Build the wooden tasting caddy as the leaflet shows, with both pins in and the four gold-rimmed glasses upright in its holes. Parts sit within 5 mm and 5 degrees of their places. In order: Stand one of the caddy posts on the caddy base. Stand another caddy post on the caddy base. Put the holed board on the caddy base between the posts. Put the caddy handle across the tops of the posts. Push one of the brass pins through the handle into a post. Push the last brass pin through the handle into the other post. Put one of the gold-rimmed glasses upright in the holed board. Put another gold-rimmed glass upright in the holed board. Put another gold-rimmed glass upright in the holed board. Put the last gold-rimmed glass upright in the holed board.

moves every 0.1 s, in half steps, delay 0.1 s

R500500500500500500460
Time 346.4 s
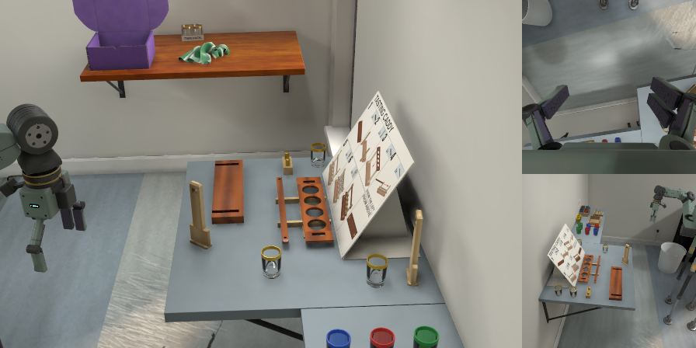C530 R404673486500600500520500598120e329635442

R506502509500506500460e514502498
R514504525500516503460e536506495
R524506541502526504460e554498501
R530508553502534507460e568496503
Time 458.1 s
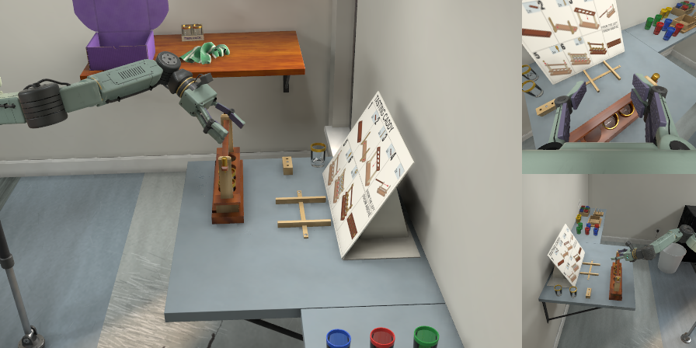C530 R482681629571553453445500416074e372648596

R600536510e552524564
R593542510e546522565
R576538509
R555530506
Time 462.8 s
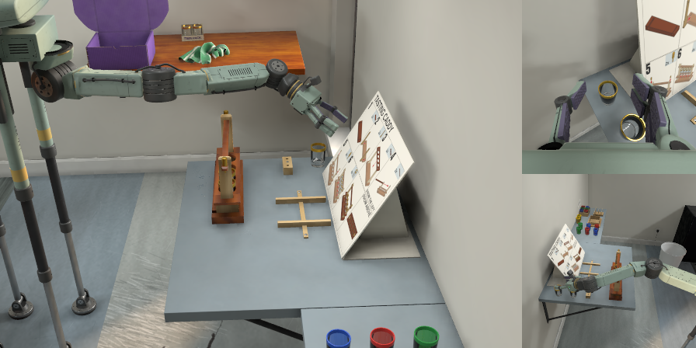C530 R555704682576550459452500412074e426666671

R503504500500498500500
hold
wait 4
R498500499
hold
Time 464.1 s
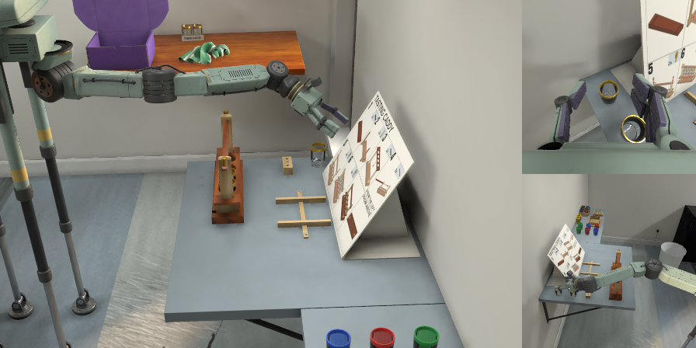C530 R555705682576550459453501412074e426667672

R528556486
R523544490498500499489
R517534490
R515530494
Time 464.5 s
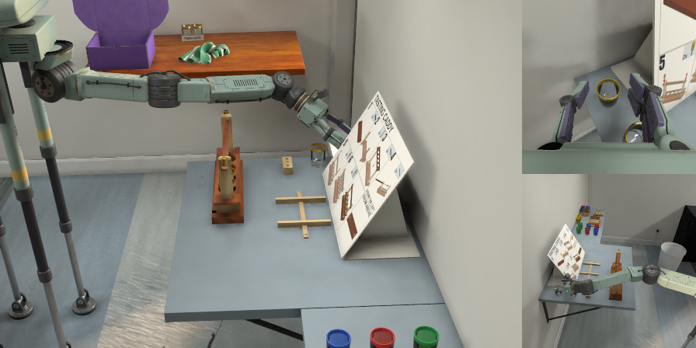C530 R560715679576550459453500412060e428674678

R511516496
hold
hold
R499500502500500500480
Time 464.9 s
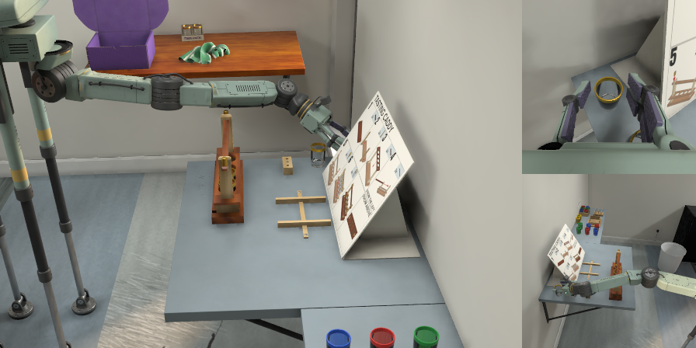C530 R562718678576550459453500412060e428676679

hold
R500500500
hold
hold
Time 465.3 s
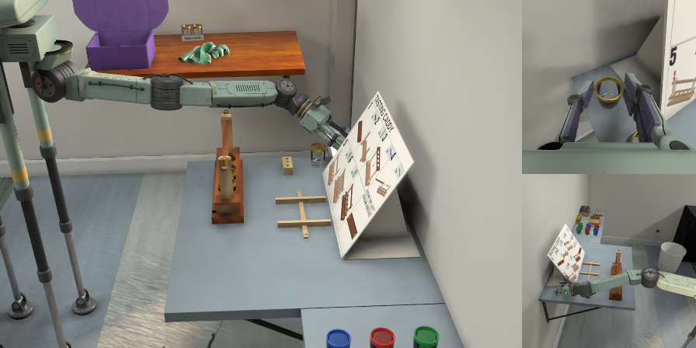C530 R562718679576550459452500412045e428676679

hold
R500496500500500500494
R500478500
R500456500
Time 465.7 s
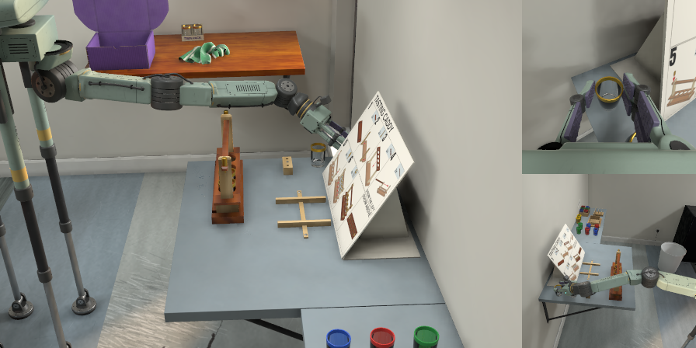C530 R562717679576550459452500412045e428675679

R500440500
R500438500
R500458500
R500482500
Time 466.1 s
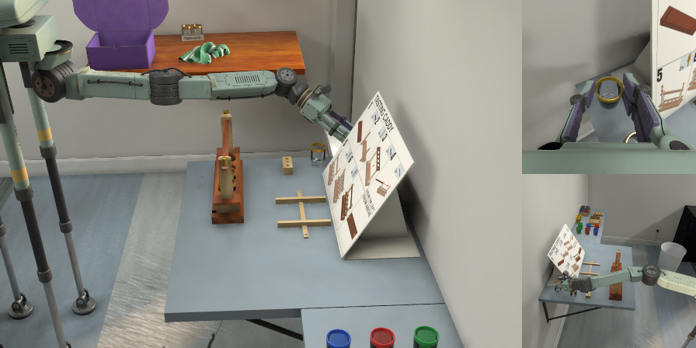C530 R562706679576550459453500412045e428669679

hold
hold
R482482497501494496500
R465462494502490491500
